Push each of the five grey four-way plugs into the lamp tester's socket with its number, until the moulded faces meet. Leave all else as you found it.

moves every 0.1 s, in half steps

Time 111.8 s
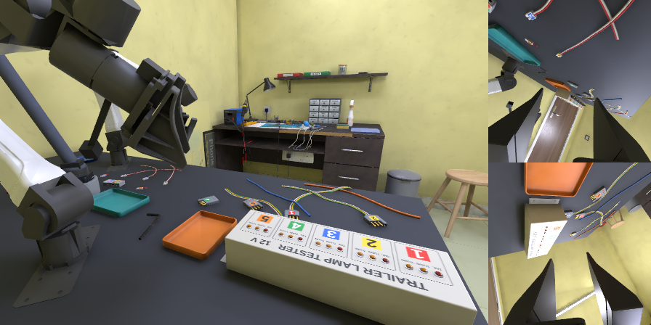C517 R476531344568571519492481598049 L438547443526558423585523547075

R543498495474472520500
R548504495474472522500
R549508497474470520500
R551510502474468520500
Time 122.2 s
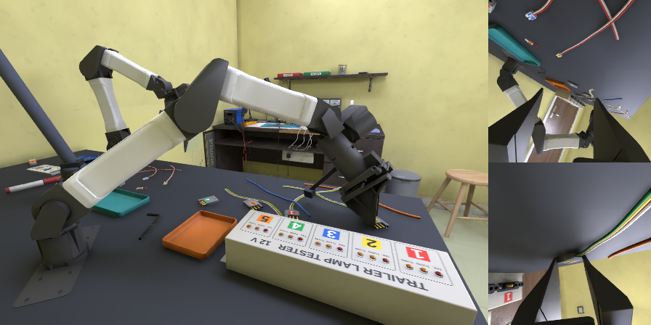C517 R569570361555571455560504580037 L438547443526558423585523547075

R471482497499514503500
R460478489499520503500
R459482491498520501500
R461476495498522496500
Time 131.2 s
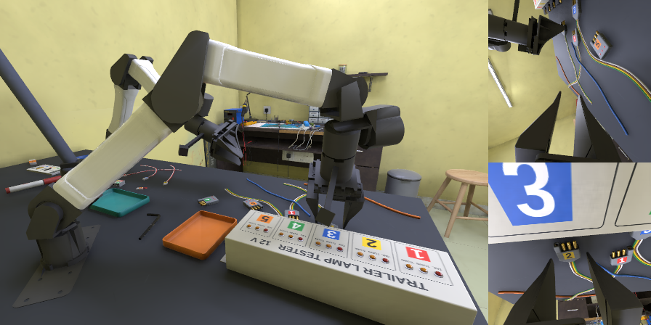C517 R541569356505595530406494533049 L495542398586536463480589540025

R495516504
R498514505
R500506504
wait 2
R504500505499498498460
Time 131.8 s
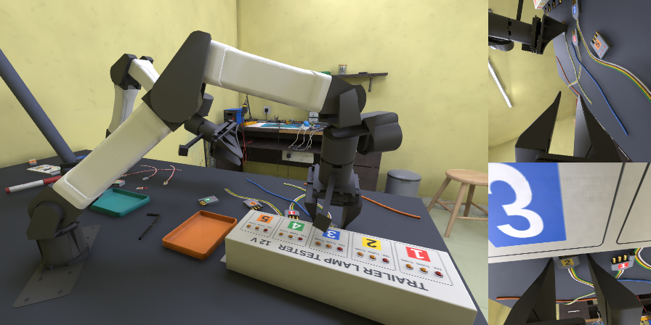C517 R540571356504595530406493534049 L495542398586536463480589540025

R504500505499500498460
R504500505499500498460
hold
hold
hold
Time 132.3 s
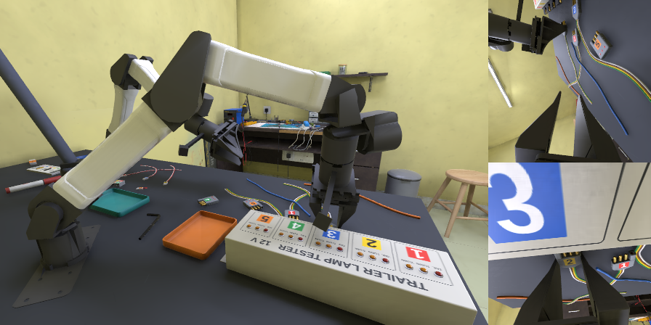C517 R540571356504595529406494534032 L495542398586536463480589540025

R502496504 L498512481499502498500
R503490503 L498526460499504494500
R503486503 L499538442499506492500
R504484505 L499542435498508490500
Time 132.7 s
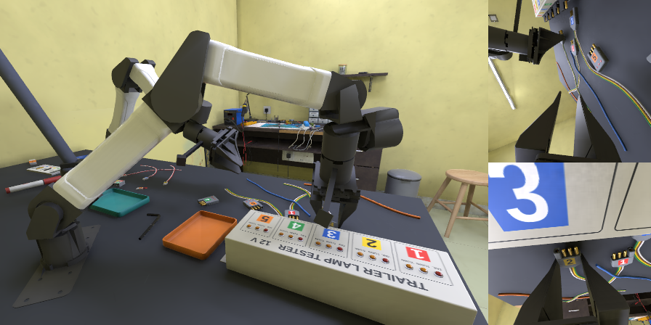C517 R540570356504595530406494534032 L495546392586533461484590540025

R502488504 L498540440496506491500
R501490502 L500534448497504493500
R501490502 L499528457497504493500
R502484504500502500500 L499522466
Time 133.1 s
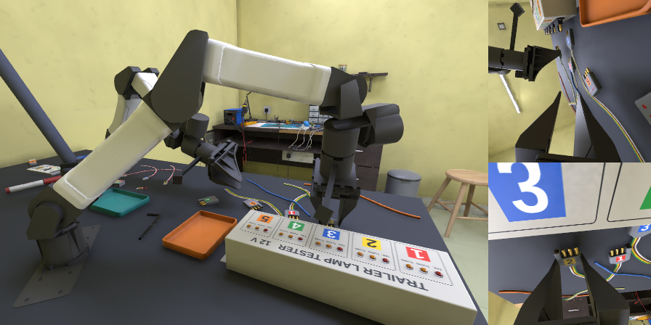C517 R540568356504595530406494534032 L494553381586527457490592539025

R495472504499514503500 L497516477498502496500
R486464508500526504500
R479462507499536507500
R471470508498540512500
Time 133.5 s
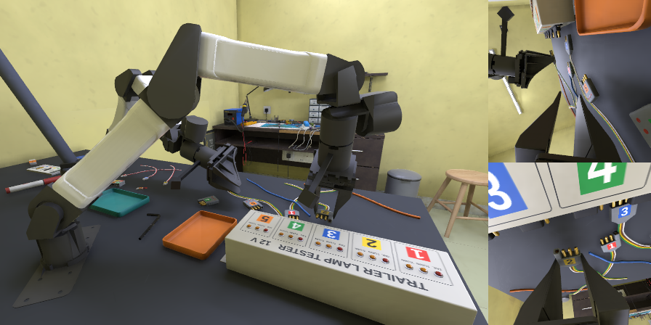C517 R537562357505596528414490550032 L494554380586527456491592538025

R470472511499540509500
R469472513499542507500
R466474512499542509500
R469480513499542509500
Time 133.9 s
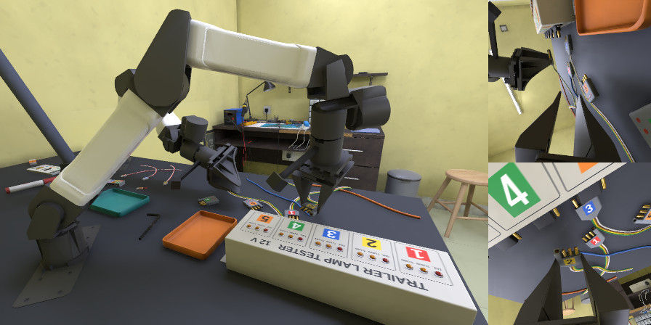C517 R532558360508596527431486571032 L494554380586527456491592538025

R467484514500542511500
R463484516500542511500
R464478517499542509500
R466476517501542506500
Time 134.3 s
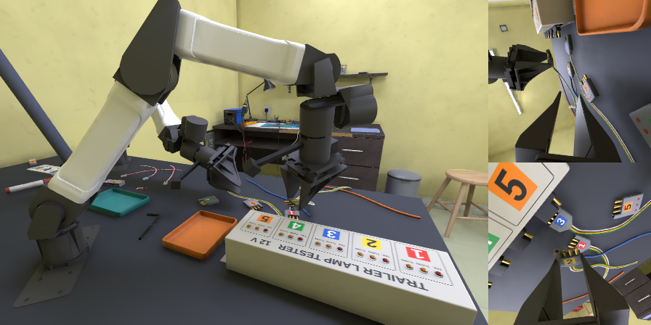C517 R526556363508597524455482587032 L494554380586527456491592538025

R469476515501542506500
R471476513501542506500
R472478512501542506500
R472480512501542506500
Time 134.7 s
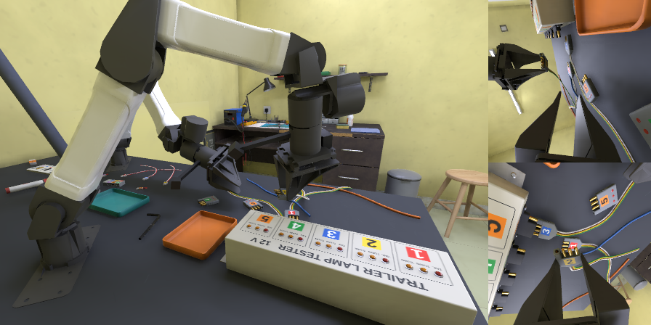C517 R520553365510597522481480596032 L494554380586527456491592538025

R471482514501542506500
R471484514502542506500
R471486514502542506500
R471488513502544504500
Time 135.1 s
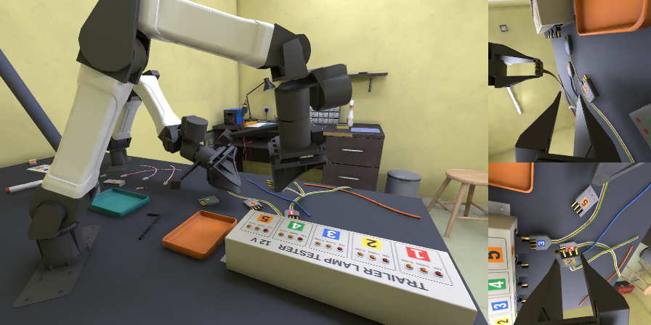C517 R515551367510597521505479598032 L494554380586527456491592538025

R471488514502542504500
R473488514502542504500
R472492512502542506500
R472494510502542506500
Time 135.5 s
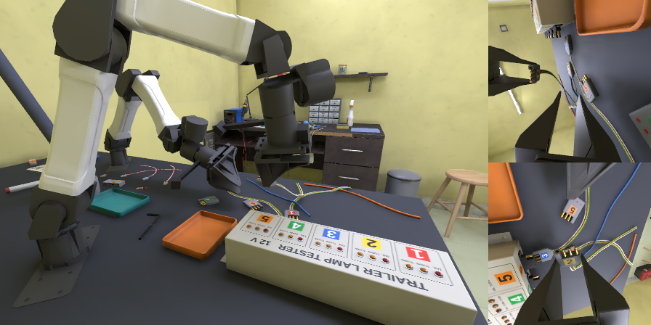C517 R510550370513597519536478591032 L494554380586527456491592538025

R473496509504540505500
R478494509503536503500
R485496506501524502500
hold
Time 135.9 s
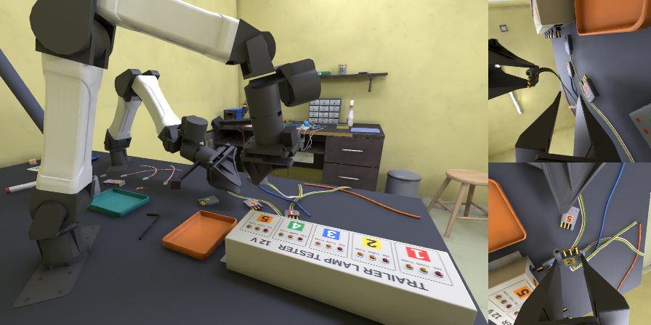C517 R506550371514598517554478581032 L494554380586527456491592538025

R500498500499504498500
hold
hold
L500480489
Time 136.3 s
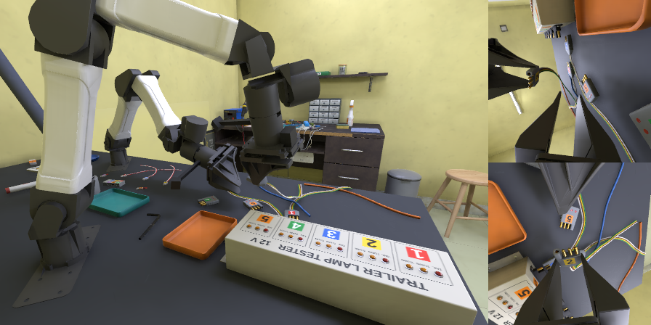C517 R506550371514598517555478581032 L494554380586527456491592538025

L500456478499498503500
R500496500 L501430471498496505500
L505416465495496504500
L519432464495496504500
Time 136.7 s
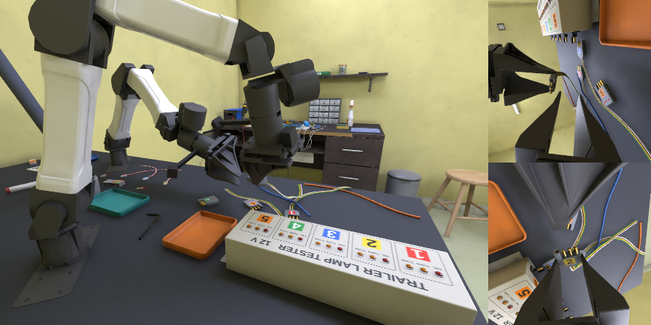C517 R506550371514598517554478581032 L494546375585530457487592538025

L533462464497496503500
L542488476
L540508487
L530520489
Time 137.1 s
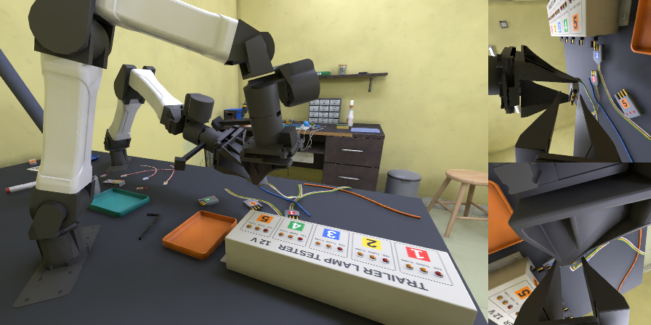C517 R506550371514598517555478581032 L501540370586529458486592536025

L524520494
L517514499
L510508502503498501500
hold
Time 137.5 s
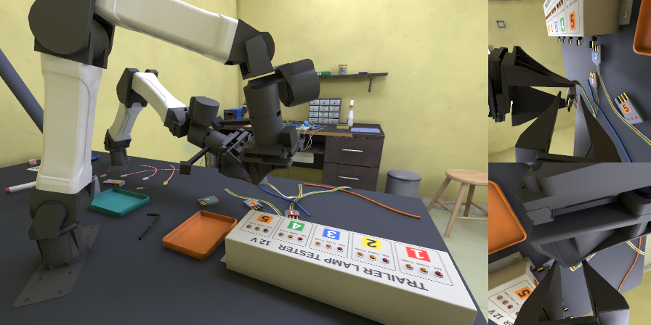C517 R506550371514598517554478581032 L503542369586530459485592537025

hold
L506504504500500500475
hold
hold
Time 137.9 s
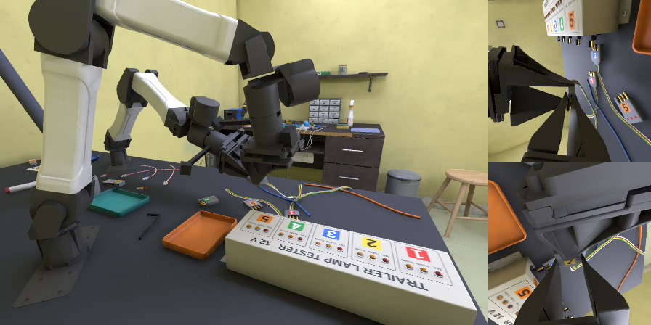C517 R506550371514598517555478581032 L503542370586530459485592537009

hold
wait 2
R500496500501500497526
hold
hold
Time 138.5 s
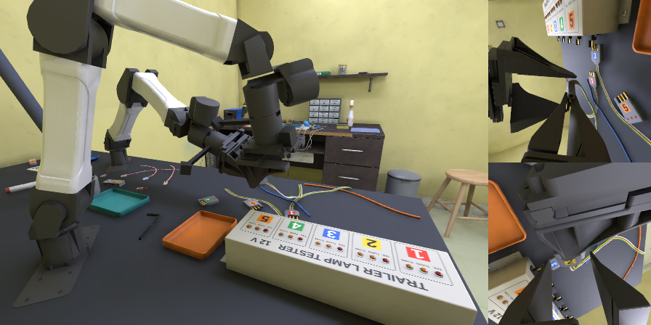C517 R506550371515597517555478581058 L503542370586530459485592537009

R499498503
hold
R500498500500500500500
hold
R500496500
hold
R506488499497498499500
R514472498493492499500
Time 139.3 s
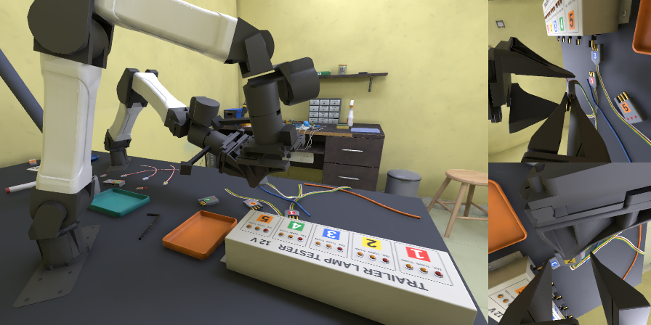C517 R506548371514598516554479581058 L503542370586530459485592537009

R524458494488488497500 L503502501511504495500
R525450492487486495500 L503502501527510486500
R519452490488488497500 L504504505551516476500
R515456489488490498500 L506502504570524466500
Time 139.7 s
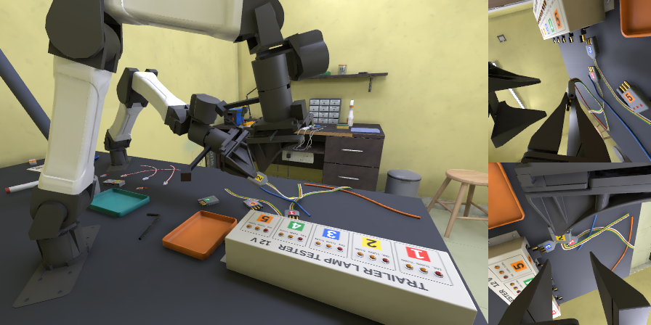C517 R510540369516598511547483586058 L503543370586531459495585552009

R509468492492494497500 L504500500587530459500
R505484496495496498500 L501498497597536452500
L498500496601538451500
L499500498603538450500
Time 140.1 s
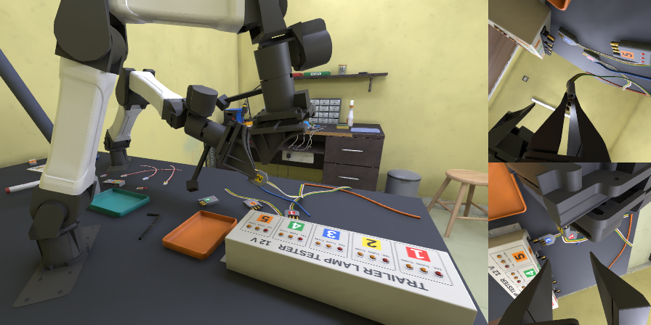C517 R512536368517598507545486588058 L503543370586531458534528590009

L501500497604536449500
L502500499604536449500
L504498498606538448500
L502496499604538449500
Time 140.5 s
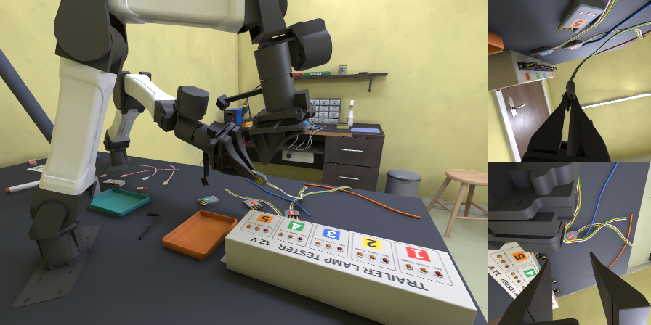C517 R512536368517598508545486588058 L504543370586531459552454572009

L501496497604538449500
L500496496604536449500
L501498497603536450500
L501500497603536450500
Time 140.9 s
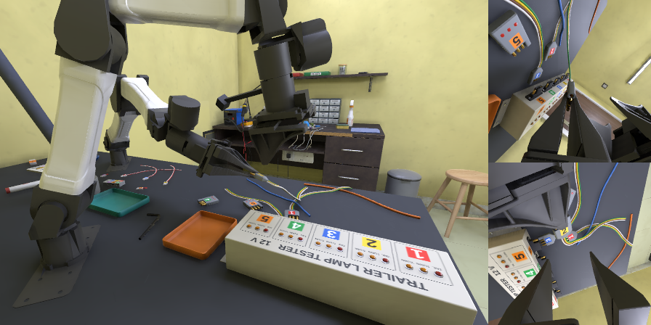C517 R512536368517598508545486588058 L504542370586531459542411520009

L502504499592534455500
L501506497576528463500
L495508493553520475500
hold
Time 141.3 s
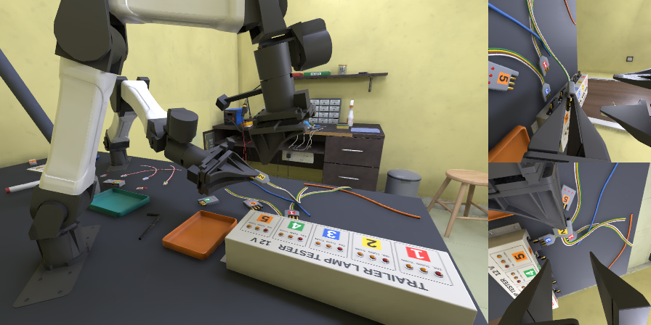C517 R512536368517598508545485588058 L504542370586531459516408464009

hold
hold
R493520509499498509500
R486542519499498518500 L498500496
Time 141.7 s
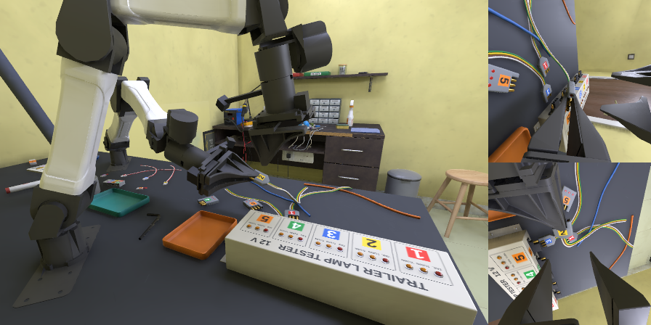C517 R511538369514599508545487588058 L504543370586531459516408463009

R483556520498498525500
R481556517496498526500
R483548512495498524500 L498498496501500497500
R489540509495500519500 L498500496
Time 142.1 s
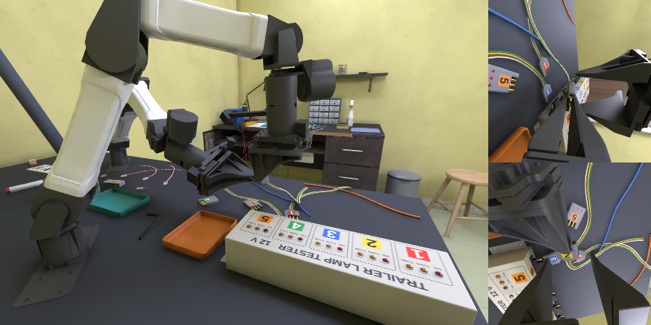C517 R508547372499600505545496589058 L504543370586531459516409463009

R496530506497500514500
R498522505498500512500
R500514504
hold
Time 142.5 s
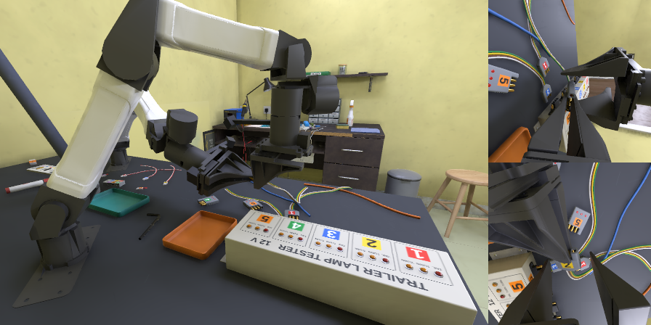C517 R507551372493600504545500589058 L504543370586531459515409463009

hold
R500502504501500502460
R499504503501500502460
R501502502500500500460
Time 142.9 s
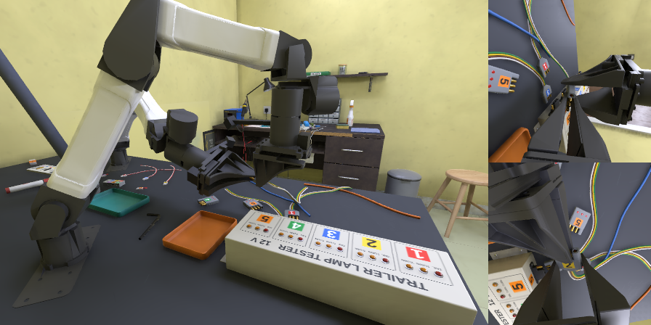C517 R507551372492600503545500589033 L504543370586531460515409463009

R500502504500500500467
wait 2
L498502494499502498516
R500502504
L498504494
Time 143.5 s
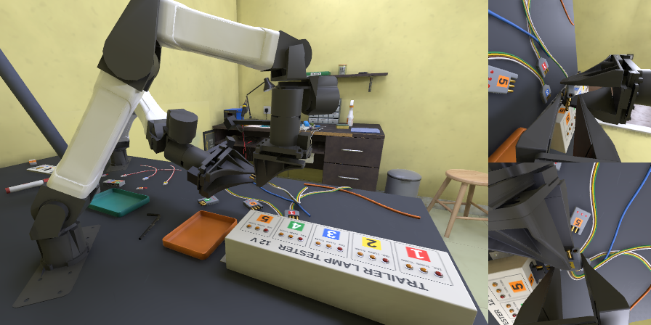C517 R507551372492600503545500589033 L504542370586530459515408463025

hold
hold
hold
R517508495502498499500 L475498508
R536514487503494497500 L452490520
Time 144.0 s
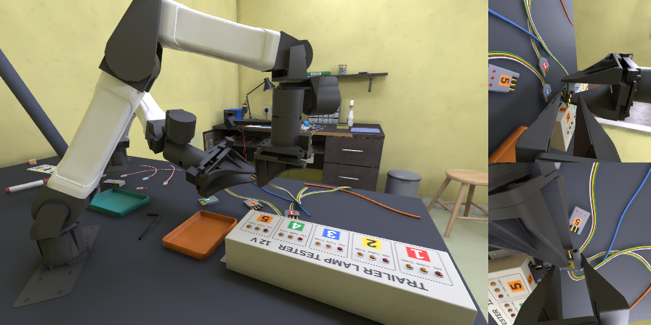C517 R509552372493600504544500590033 L502542371586530459515408463025

R549516488505482491500 L426474536501500502500
R552512489506472484500 L417452544
R550506494507464480500 L420438558498498501500
R548504499507462480500 L432436575498498501500
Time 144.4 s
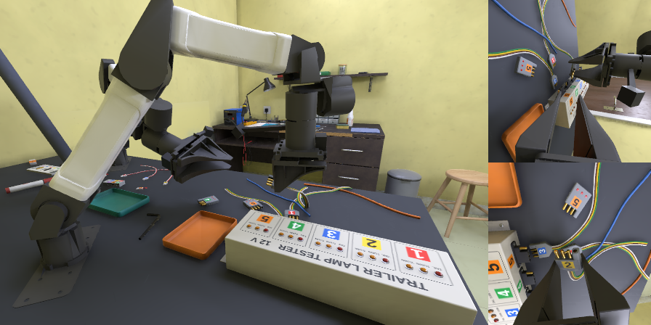C517 R518553370501600506526494596033 L488535381586532460517409462025

R548504499505462481500 L459444593498498505500
R549508497503462481500 L476456606499498509500
R548508495501460482500 L495468617501496513500
R548508490501460482500 L503476620504494514500
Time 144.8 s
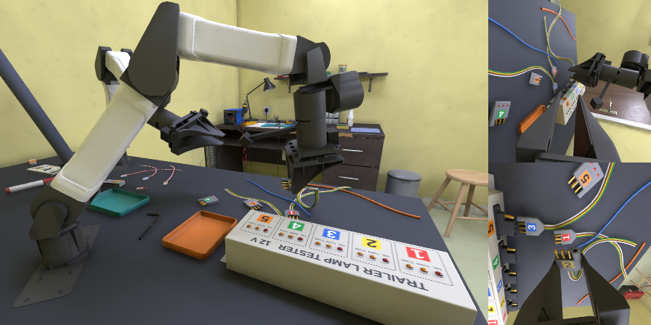C517 R525554369509599508504491600033 L484527397585536461521410463025

R544508490500460485500 L502478617503494516500
R540510487499464487500 L496478614501496517500
R535510485500468489500 L488478614498496516500
R531510487499472492500 L482482610498496516500
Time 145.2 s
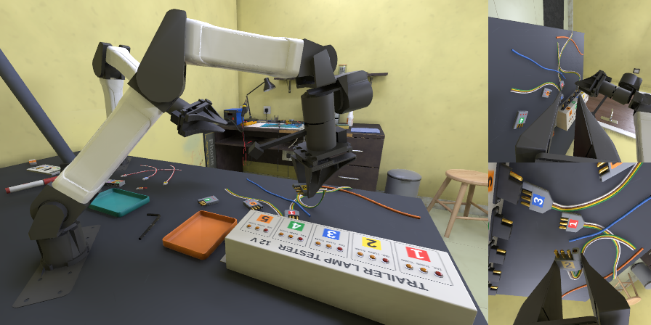C517 R532556366515598510477493597033 L484523422582545464532413463025

R525508487499476494500 L475486595498496516500
R524508490499480494500 L476490576497496514500
R519508490498482496500 L481494547
R520512491498484496500
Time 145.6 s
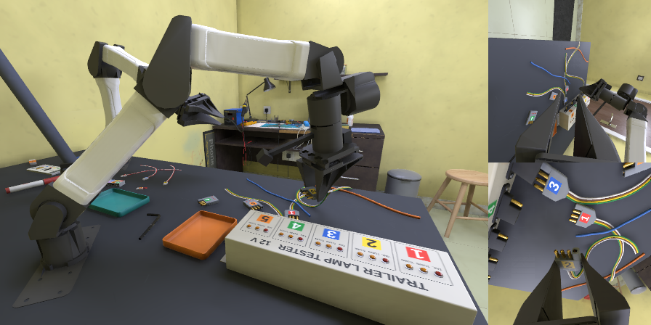C517 R535557364515598511464495593033 L480520434579550465539415465025

R518508492500484496500
R519506490499482494500 L497502503
R524514481498474494500
R532522473497466493500
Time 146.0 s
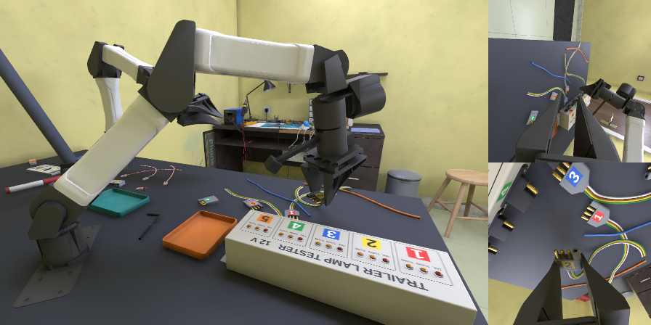C517 R538559361516598511451498587033 L480520434579550465539415465025

R541522468495462489500
R546516465496460484500
R546518465496460484500
R543522464494460485500
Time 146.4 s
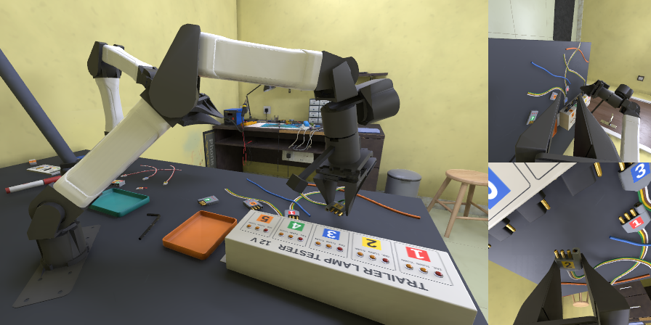C517 R545561356522597513433505574033 L480520434579550465539415465025

R542530460493460488500
R543532462493460488500
R538526462493464488500
R527516467493472490500
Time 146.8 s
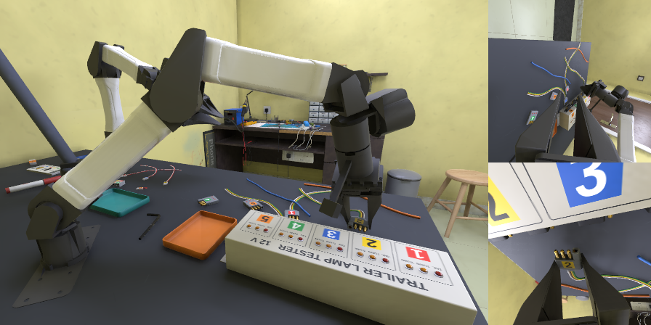C517 R554565348528595514417517553033 L480520434579550465539415465025

R513516470495480493500
R500518474
R489516479
R489506485501498502500
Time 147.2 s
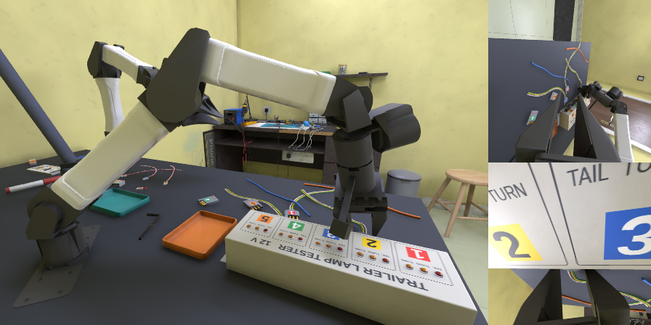C517 R554568344529595514414519547033 L480520434579550465539415465025

R494500492
hold
R500494496
hold
R510482498
R514482503499500494500
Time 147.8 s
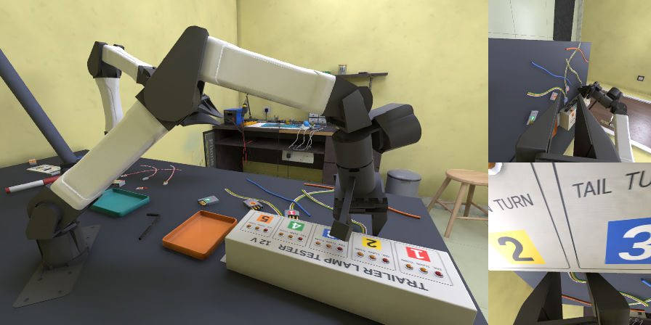C517 R552570343525596514413516546033 L480520434579550465539415465025

R515484505
R513480495499502494500
R508478488499502494500
R503480492
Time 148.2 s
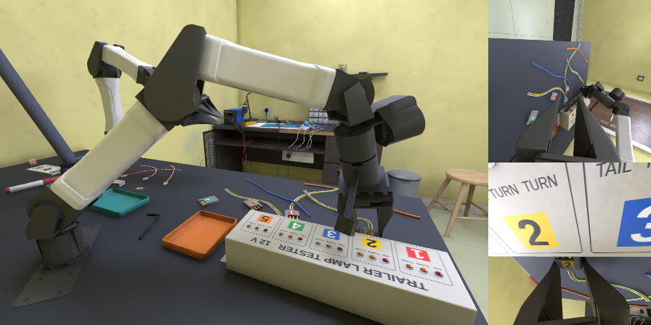C517 R554567342529595514414519547033 L480520434579550465539415465025

R499484494
hold
hold
hold
R501490491498498496500
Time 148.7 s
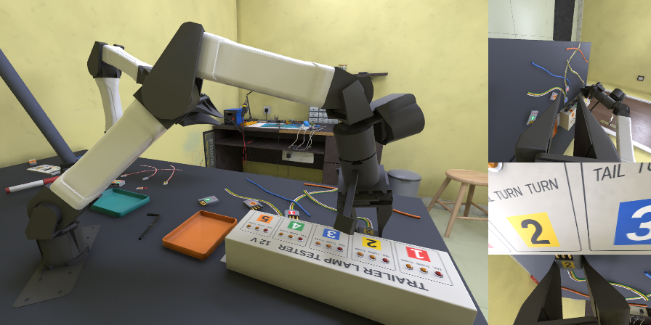C517 R553567342528595514414519547033 L480520434579550465539415465025

R498490486
R496490486
R497492488
hold
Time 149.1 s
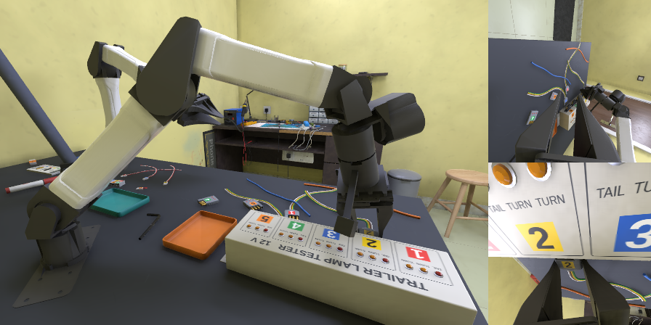C517 R553567341529595514413520546033 L480520434579550465539415465025

hold
R489504485495502504500
R482514479495504509500
R482518479496504510500
R481520480
R481522480494504511500
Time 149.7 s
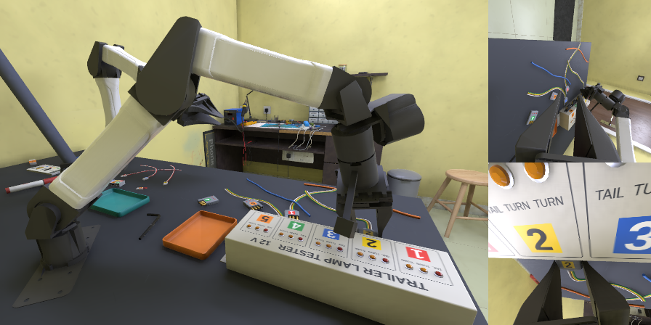C517 R552568341529595514413519546033 L480520434579550465539415465025

R481524480
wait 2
R462520455488510518500
R439524428481518528500
R417524403474524537500
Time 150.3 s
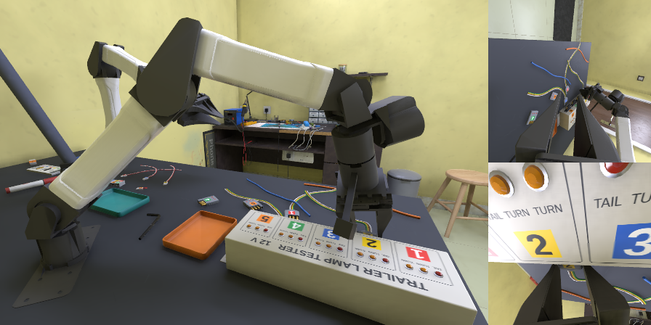C517 R552568340528595513413519546033 L480520434579550465539415465025

R396522379467530545500
R372516357460534554500
R348514332453538563500
R327512313448542572500
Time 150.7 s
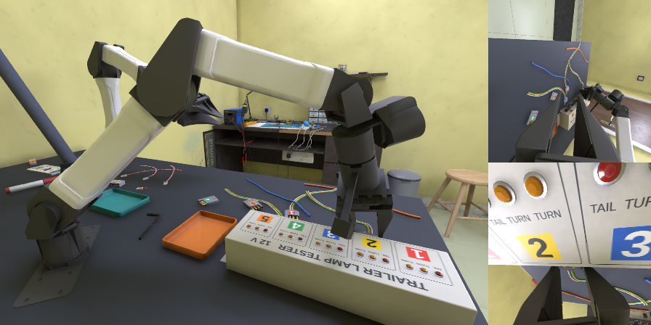C517 R550568338526596510415518549033 L480520434579550465539415465025

R305508292440546580500
R281500271432550590500
R257494251425552599500
R233482231418554609500
